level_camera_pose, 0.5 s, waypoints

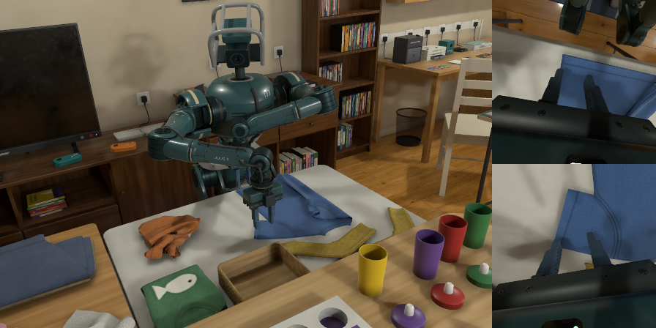R 16 694 1060, 0 100 0, 88 0 48, 42. L -47 693 1324, 0 100 -1, 88 0 47, 34. Base. Camera 1496, -2 42 91, 100 6 0
R504674515500600500588500548042 L488673581500600499588500547034 B500500500

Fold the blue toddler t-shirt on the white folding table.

R503676516500600500595500530038 L488675581
